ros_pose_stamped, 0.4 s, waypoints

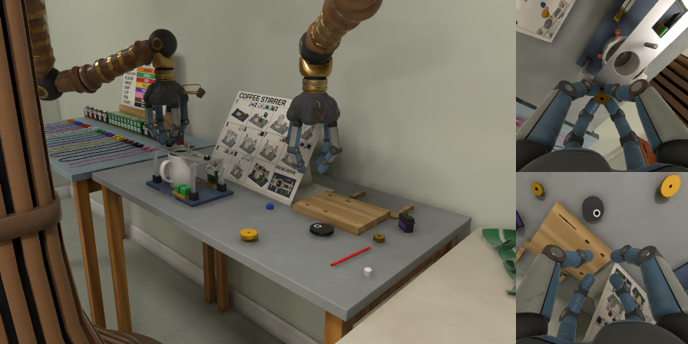R 514 -367 146, 0 0 -100, 0 100 0, 48, tips 0 -34 179, 33 0 179, 0 33 179, -33 0 179. L 401 109 144, 0 0 -100, -12 -99 0, 18, tips 0 19 178, 19 0 178, 0 -19 178, -19 0 178. Base. Camera -281 -1000 452, 66 68 -31, 72 -69 1
right_pose: {position: {x: 0.5142, y: -0.3670, z: 0.1459}, orientation: {x: 0.001, y: 1.000, z: -0.001, w: 0.000}}
right_gripper: {position: 0.0478}
right_thumb: {thumb_x: 0.0000, thumb_y: -0.0339, thumb_z: 0.1790}
right_index: {index_x: 0.0332, index_y: 0.0001, index_z: 0.1788}
right_middle: {middle_x: 0.0001, middle_y: 0.0335, middle_z: 0.1789}
right_ring: {ring_x: -0.0334, ring_y: 0.0001, ring_z: 0.1788}
left_pose: {position: {x: 0.4006, y: 0.1090, z: 0.1441}, orientation: {x: 0.998, y: -0.060, z: 0.000, w: 0.000}}
left_gripper: {position: 0.0182}
left_thumb: {thumb_x: 0.0000, thumb_y: 0.0187, thumb_z: 0.1779}
left_index: {index_x: 0.0190, index_y: 0.0000, index_z: 0.1784}
left_middle: {middle_x: -0.0002, middle_y: -0.0191, middle_z: 0.1780}
left_ring: {ring_x: -0.0187, ring_y: -0.0003, ring_z: 0.1784}
base: {forward: 0.0000, left: 0.0000, turn_left: 0.000}

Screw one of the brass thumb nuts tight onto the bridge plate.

right_pose: {position: {x: 0.5140, y: -0.3667, z: 0.1462}, orientation: {x: 0.004, y: 1.000, z: 0.001, w: -0.001}}
right_gripper: {position: 0.0480}
right_thumb: {thumb_x: 0.0000, thumb_y: -0.0337, thumb_z: 0.1790}
right_index: {index_x: 0.0340, index_y: 0.0000, index_z: 0.1788}
right_middle: {middle_x: 0.0001, middle_y: 0.0343, middle_z: 0.1787}
right_ring: {ring_x: -0.0333, ring_y: 0.0001, ring_z: 0.1791}
left_pose: {position: {x: 0.4004, y: 0.1086, z: 0.1450}, orientation: {x: 0.949, y: -0.314, z: -0.003, w: 0.000}}
left_gripper: {position: 0.0032}
left_thumb: {thumb_x: 0.0000, thumb_y: 0.0058, thumb_z: 0.1699}
left_index: {index_x: -0.0020, index_y: 0.0000, index_z: 0.1654}
left_middle: {middle_x: -0.0001, middle_y: 0.0010, middle_z: 0.1658}
left_ring: {ring_x: 0.0024, ring_y: -0.0003, ring_z: 0.1653}
base: {forward: 0.0007, left: 0.0000, turn_left: 0.000}
